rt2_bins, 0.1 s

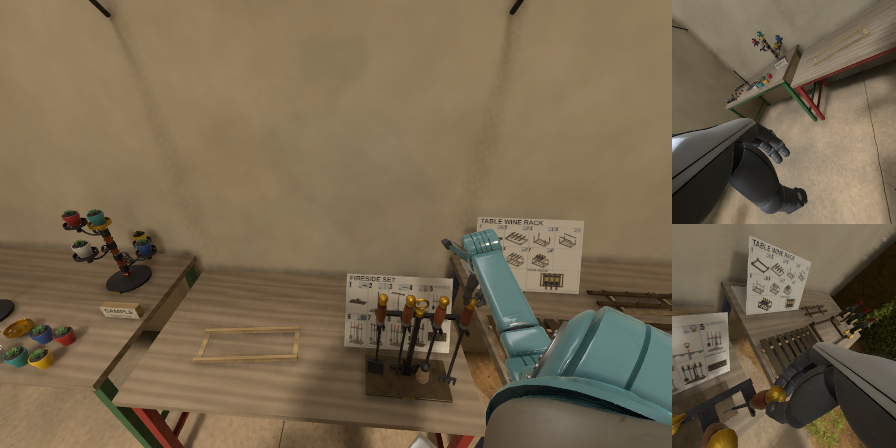R 234 -677 1079, 8 18 -98, -36 -91 -20, 19, tips 16 28 125, 21 64 125, 4 61 125. L 95 420 933, 0 0 -100, -100 0 0, 49, tips 15 -15 124, 21 -79 126, 4 -79 125. Base. Head -41 33. Camera 82 -58 1656, 64 -55 -54, -65 -76 0

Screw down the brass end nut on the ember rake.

0 128 128 128 128 128 85 244 128 128 128 128 128 128 128 128 128 128 128 128 128 128 128 124 128 128 128 128 128 128 128 128 128 128 128 128 128 128
